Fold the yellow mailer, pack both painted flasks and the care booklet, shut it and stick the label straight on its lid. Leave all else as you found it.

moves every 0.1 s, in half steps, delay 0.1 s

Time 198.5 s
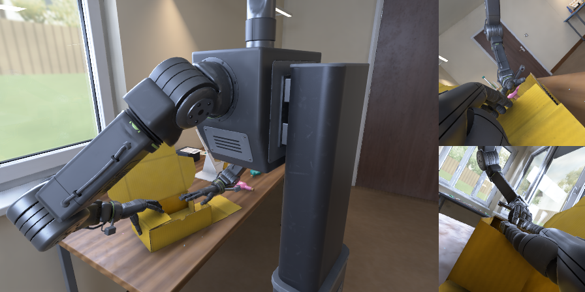C517 R484634464467577445428442461040t557574572i529622579m505632582r481624578l457607564e559557504 L446624433539586534435552444081t512508604i518415605m503415605r490415602l477416588e432562347

Rt502491507l499499500 L498530502498504502500
Rl499499500 L498532502t500488502i500504501m500503500r500505500l500503501
Rt502492507l500498501 L498524504498502504500r500501500
Rl500498500 L500516502498500502500t500491502
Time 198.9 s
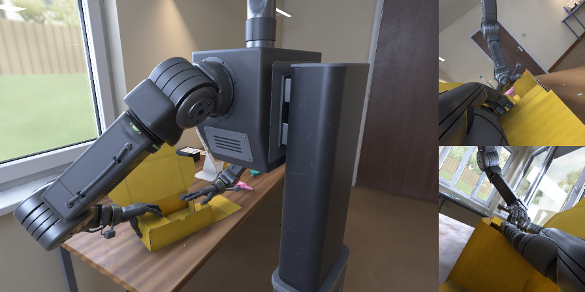C517 R484634464467577445428442461040t556574572i529622579m505632582r481624578l458606566e559557505 L446628433538586532434550444075t512505605i518417605m503417605r490420602l477421590e433564349

Li499504501r500501500
Lt500493501r500502500
Rl500499500
hold
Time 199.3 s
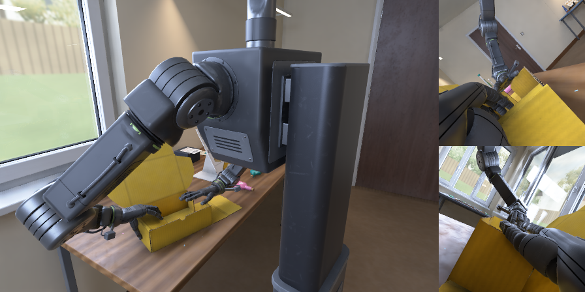C517 R484634464468577445428442462040t558574572i529622579m505632582r481624578l457604565e559557504 L446629433538587532433549444073t512504605i518418606m503418605r490421602l477421590e433564350

Rl501500502 Lr500502500
Rl501500503 L502504504t501493501
L500508504500500502500
Rt500493507l501498504 L498514504498500504500
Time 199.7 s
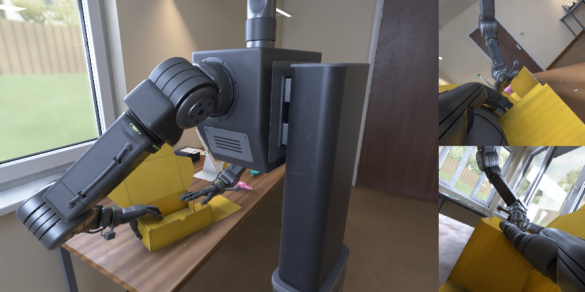C517 R484634464467577445428442462040t558574572i529622579m505632582r481624578l459606566e559557504 L445629433537587531433549444073t513503605i518418606m503418605r490421602l477421590e433564350

Rl500497504 L498518504495500505500t500494501r500502500
Rl500497504 L496518504493500507500m500502501
Rl500497504 L496516502493498507500t499494501i500504500m500503501r500502500l500501501
Rl499498503 L496514502493498509500m500501500r500503501
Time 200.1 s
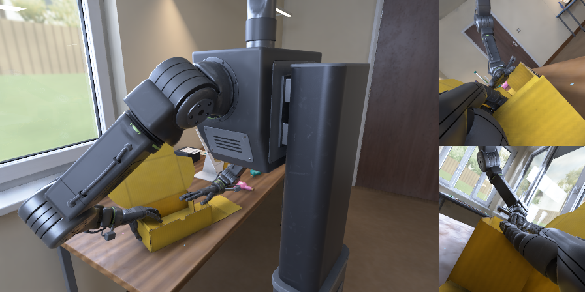C517 R484634464467577445428442461040t557574572i529622579m505632582r481624578l459604568e559557504 L444631433534590529431544442068t513501605i518420606m503420605r490422602l477421590e433564351

Rl499498503 L496514502493500509500
L494512501491500509500m500501500r500503500
L494510501491500509500i500502500r500502500l500501500
L494508499491500511500
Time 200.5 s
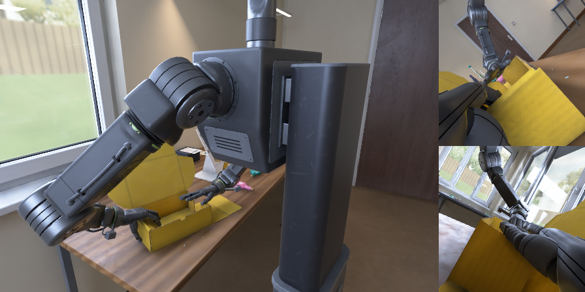C517 R484634464467577445429442461040t557574573i529622579m505632582r481624578l460605568e559557504 L444633433529592524429538440063t512497606i518422606m503421605r490424602l477423591e432564352

Rl498497503 L494506499491500511500t500497500e486486502
L494506499490500513500
L494506499488500513500t500497500l500500501
Rt501492507l498498502 L494506499488498515500i499502501m500501500l500501501
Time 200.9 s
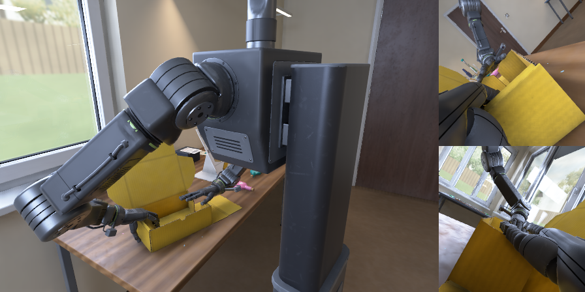C517 R485634464467577445429442461040t557574573i529622579m505632582r481624578l459604570e559557505 L443634433524595520427531439060t512494606i518422606m503421605r490424602l477423591e430562352

L494506497488498515500i499502500
Rl498498502 L496506498488500515500
L496504498486500515500i500502500m500501500
Rl498497503 L496504498486500515500t500499499
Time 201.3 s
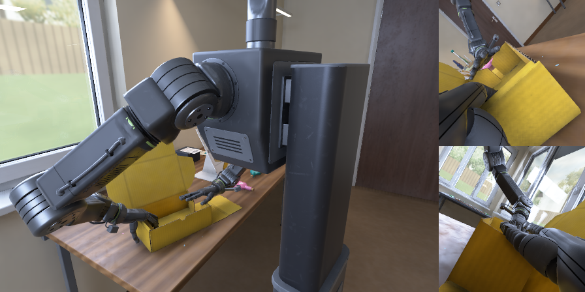C517 R484634464467577446429442461040t556574573i529622579m505632582r481624578l459604568e559557505 L441635432515598513425519437058t512493606i517423606m503422605r490424602l477424591e428559353

L496504498486500516500i500502500l500501500
Rt502492506 L498504498488500513500t500499500m500501500
Rl498498502 Lt500497500i500504500m500503500l500503500
Li500505500m500504500
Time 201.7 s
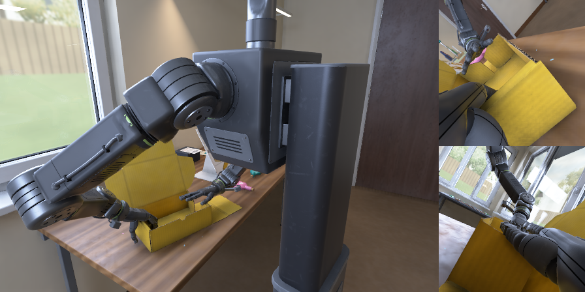C517 R484634464467577445429442461040t556574573i529622579m505632582r481624578l459604569e559557505 L441636432507600507424510436056t512492605i517424606m503423605r490425602l477425592e427557354

Rt502493506 Li500504500l500502500
L500500500t500498500i500504500m500503500l500502500
R500500500500500500500t501494506 Lt500497499i500505500m500503500l500503500
Rt502494506l498497503 Lt500497499m500504500
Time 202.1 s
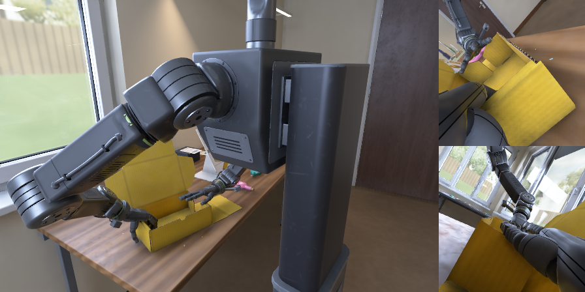C517 R485634464467577446429442461040t556574573i529622579m505632582r481624578l458604569e560557505 L441636432507600506424509436049t513488605i517427606m503426606r490425602l477429592e426557354

Rt502494505 Lt500494499i500507500m500505500l500503500
Lt501493499i500508499m500506499r500501500l500504500
Rt500497502l500499501 Lt501492499i500509499m500506499l500504500
Rt499498502 Lt501491498i500509499m500507499l500505500
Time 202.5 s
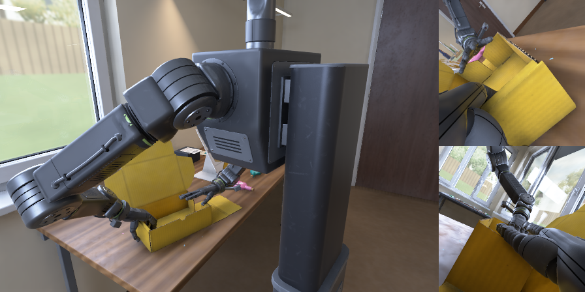C517 R484633465467577446429441461044t558571576i529622579m505632582r481624578l457603570e560557505 L441636432507600506424509436038t513482604i517432605m503431605r490426602l477433592e426557354

Rt500499501 Lt500491498i500509499m500506499r500501500l500504500
Rl501500500 Lt500491498i500509499m500506499r500502500l500504500
Lt500490498i500509499m500506500l500504500
Rt500500501l501500500 Lt501488497i500508499m500505500r500502500
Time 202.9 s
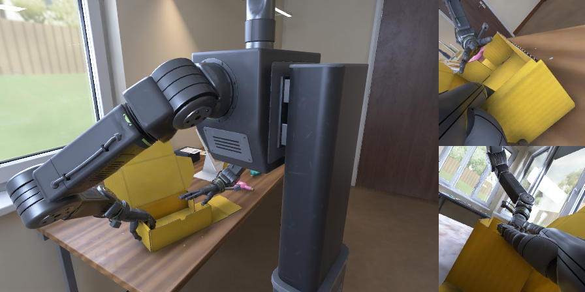C517 R484633465467577445429442461043t558571575i529622579m505632582r481624578l458603570e560557505 L440636432507600506424509436024t513477603i518440605m503439604r490427602l477439592e426557353

Rt500501500l501501500 Lt501487497i500507499m500505500r500502500l500503500
Lt501484495i500507498m500505499r500502500l500504500
Rt500499500l501500500 Lt501485495i500508498m500505499r500503500l500504500
Rt497502500 L504498500495500505500t501485495i499508498m500505499l500504500
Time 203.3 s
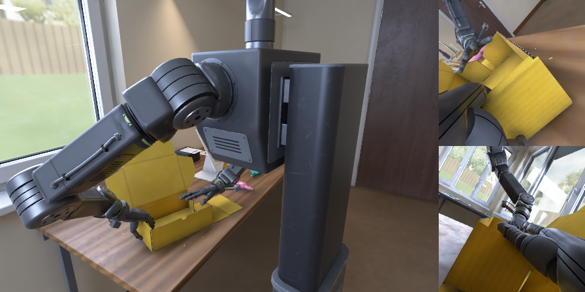C517 R484633465466577446429441461042t558573574i529622579m505632582r481624578l459605568e560557505 L440636431507600506424509436013t514471602i518446604m503445604r490430602l477443592e426557353

Rt499500500 L502500500490500513500t501484494i499507498r500503500
Rt501500500l499500499 L500500500488500513500t501482493i500507498m500504499r500503499l500503500
Lt502482493i500507499r500503499
Rt501499499 Li500507498m500503499r500504500l500502500
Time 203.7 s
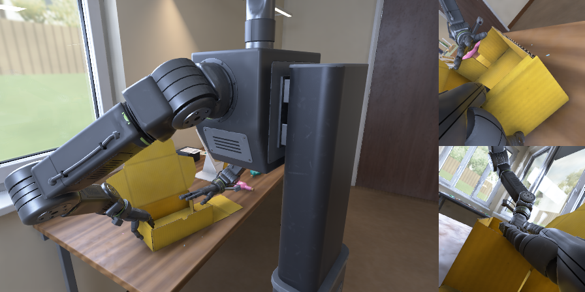C517 R484633465466577446429441461041t558573574i529622579m505632582r481624578l459604570e560557505 L440636431501600500424501435005t514467602i518450603m503449603r490434602l477447592e425555355

Rt501500499l499501498 Lt502482492i499509498m500504500l500502500
Rt501499500 Lt502481491i499511497m500506499r500503500l500503500
Rt501499500l499501497 Lt502479490i500511496r500504500
Rl498500497 Lt502477488i500513495m501507497
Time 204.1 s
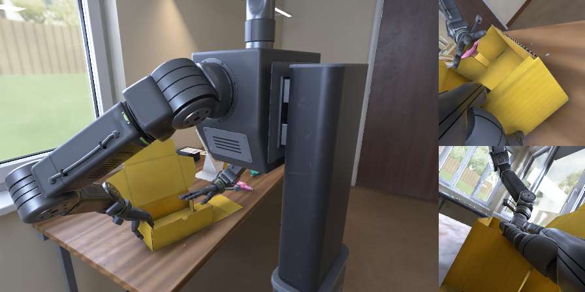C517 R484633465466577446429441461041t558574572i529622579m505632582r481624578l459604569e560557505 L440636431500600500424500435004t514467602i517450604m503450604r490438602l476449592e425555355

Rl498501497 Lt503476487m501507497r500504500
Rl498501497 Lt503475487i499513495m501508497r500504499l501502500
Rl499501496 Lt503474486i499514495m500508497r500504499
Rt501499501l499501496 L502498498500500502500t503473485i499515494r500504499
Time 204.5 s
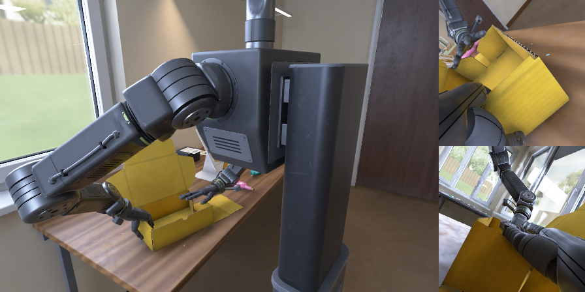C517 R484633465466577446429441461040t557574572i529622579m505632582r481624578l458605567e560557505 L440636431501600500424500435004t514467603i518451604m504450604r490443601l477450592e425555355

Rl499501496 Lt503471483i499516493m500509496l500503499
Rl499501496
Rt500499501l499501496 Lt504470483i500517493m500510496r500502500l501503499
L500500500502500498500t503475487i501514494m500509496r500501500
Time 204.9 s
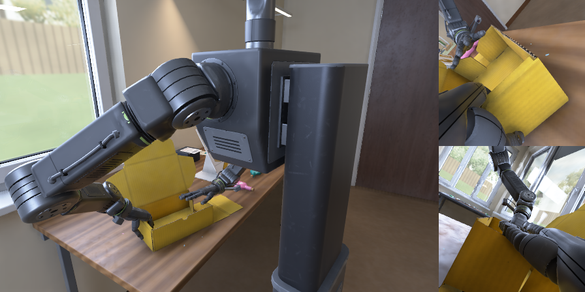C517 R484633465467577446429441461040t558574572i529622579m505632582r481624578l458606566e560557505 L440636431500600500423500436004t513467603i518451605m503450604r490445601l476450592e425555355

Rt500499502l500501497 L498500500507500491500t502481491i499510496m500507497l501502500
Rl500501497 L498500498514500484500t500486494i496507497m501505498r499500501l500501500
Rl500501497 L496500496516500480500t499489496i498505498m501504498r499499501
Rt500499501l500501497 L496502496516498480500t499492497i499504499
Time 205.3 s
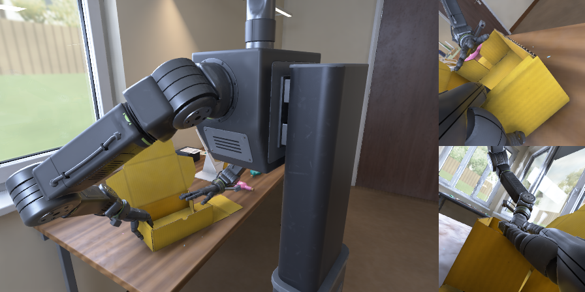C517 R484633465467577446429441461041t559573573i529622579m505632582r481624578l458606565e560557505 L440636431507600506423509436005t514468603i518451605m504451604r489446602l477450592e426557353

Rt499499501l500501497 L498506496512498485500t499493498i499503500m500503499
Rl500501497 L498510498t500493498i500502500
Rl500500498 L498514498t500493498i500501500
Rl500500498 L498516496
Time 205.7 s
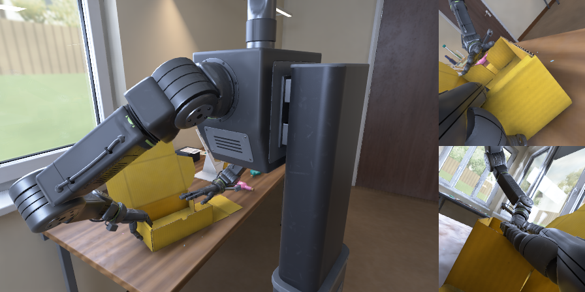C517 R485633465467577445429441461040t556575573i529622579m505632582r481624578l458607565e560557505 L440636432512599510424516437006t514471604i518452605m504452604r489445602l477450592e428559353

Rl500500498 L498516496t499493498
Rt502497501l499501497 Lt500492498i500502499m500500501
Rt503497501l499501497
Rl499501497
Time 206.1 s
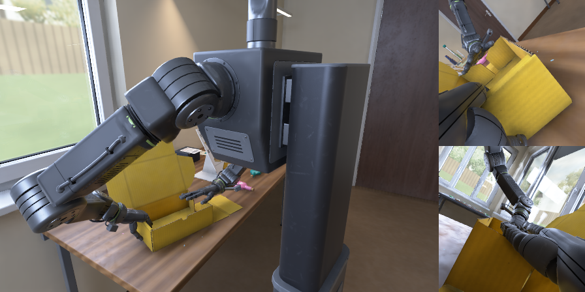C517 R485633465467577445429441461040t556574573i529622579m505632582r481624578l458606565e559557505 L440636432512599510424516437007t514471604i518452605m503452605r489445602l477450592e428559353

Rt502498501 Lt500493498
Rt502498501l500500498
Rl500500498 Lm500500499
Rl500500498
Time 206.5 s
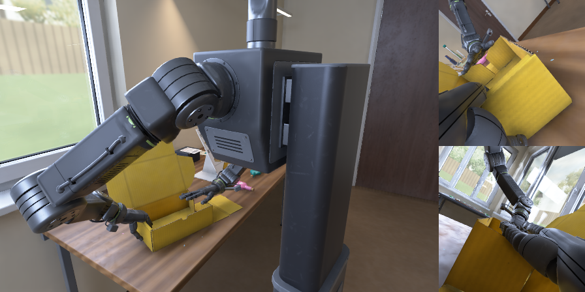C517 R485633465467577445429441461040t557574572i529622579m505632582r481624578l458606565e559557505 L440636432512599510424516437007t514471604i518453605m503452605r489445602l477450592e428559353

Rt502498501 L498516496
Rl500501497 L498520496
Rl500501497 L498522496
Rt502498501l500501497 L499522494
